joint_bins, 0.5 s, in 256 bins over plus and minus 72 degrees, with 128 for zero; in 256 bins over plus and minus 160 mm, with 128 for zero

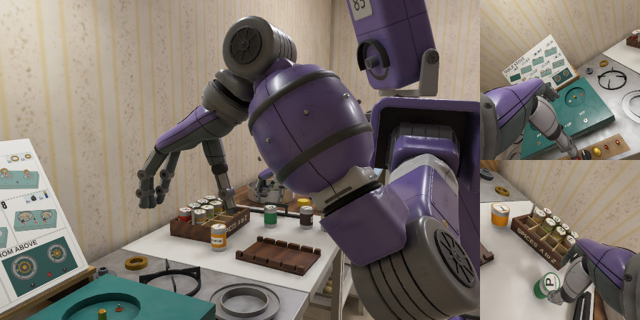R joints 121 79 -107 122 56 -51 50, 481 -300 939, 1 0 -100, 100 9 1, 37, tips 15 11 124, 15 83 125, 7 43 74, -10 40 66. L joints 29 71 46 117 80 -106 13, 369 442 1147, 0 0 -100, -100 0 0, 96, tips 15 12 123, 21 -106 124, 4 -106 125, -13 -107 122. Torso joints 431. Base. Camera 124 882 1292, 36 -92 -17, -93 -36 -1

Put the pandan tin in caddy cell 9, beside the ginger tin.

126 129 128 130 124 128 132 98 128 128 128 128 128 128 128 128 128 128 128 128 128 128 128 128 128 128 128 255 128 128 128 128 128 128 128 128 128 128 128 128 128 128 128 128
